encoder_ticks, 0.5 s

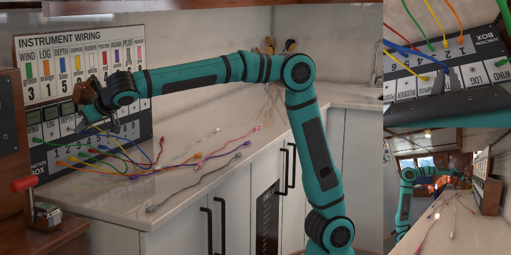R joints -43 9 86 -47 53 65, 782 465 158, 78 -4 -63, 6 100 1, 12. Camera -210 1647 541, 44 -86 -25, -89 -45 -2
1557,2154,3024,1516,2647,2792,12

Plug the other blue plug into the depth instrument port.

1566,2165,3010,1522,2642,2781,0
